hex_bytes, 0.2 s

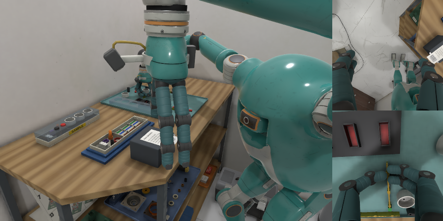R -112 449 1158, 0 100 0, -89 0 45, 0, tips 0 -10 129, 12 7 131, -12 7 131. L 1 174 300, 0 100 0, -23 0 97, 126, tips 0 75 145, 12 -74 147, -12 -74 147. Base. Camera 462, 1 42 91, 100 -3 0

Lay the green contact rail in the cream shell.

7FF7FF724800800800FFF800800800800800800800800800800800800800800800000800800800800800800800800800800800800
